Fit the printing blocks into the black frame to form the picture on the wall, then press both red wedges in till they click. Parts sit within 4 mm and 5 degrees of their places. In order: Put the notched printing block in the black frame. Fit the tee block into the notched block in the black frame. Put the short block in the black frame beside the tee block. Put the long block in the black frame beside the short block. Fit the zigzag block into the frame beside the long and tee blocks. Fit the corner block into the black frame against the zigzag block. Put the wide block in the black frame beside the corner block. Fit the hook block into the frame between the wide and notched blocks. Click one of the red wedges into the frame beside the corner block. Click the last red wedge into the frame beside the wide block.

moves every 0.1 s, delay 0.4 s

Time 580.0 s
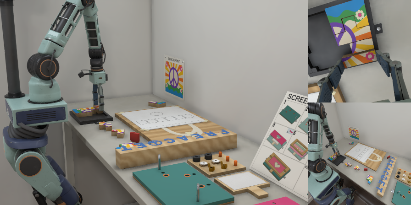C514 R426637777500600501457499590082e421498723

R500500500500500500508
hold
R500500500
hold
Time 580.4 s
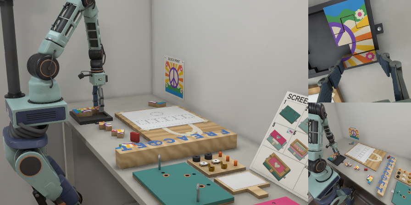C514 R426638777500600501457499590082e421498724

R500495500
R500488499500500500479
R502480493500505499500
R504474484501513498500
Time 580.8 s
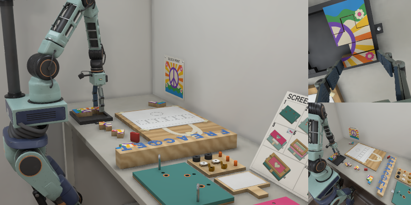C514 R426638777500600501457499590090e421498724

R507476470501525497500
R511486455500536496500
R514494446499543495500
R514498444499545495500
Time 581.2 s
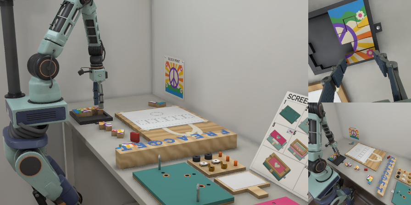C514 R426632775501600501462500592069e419495720

R513499444498545495500
R514500443496546495500
R514500444495545495500
R513501444494545496500
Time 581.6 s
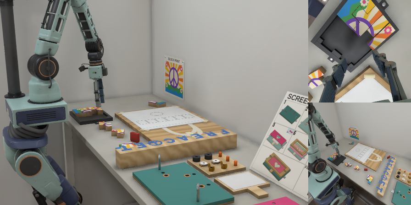C514 R431626755508600499517499599069e407487708

R511503449494541497500
R510506458495534498500
R507508471496524499500
R504509485497515499500
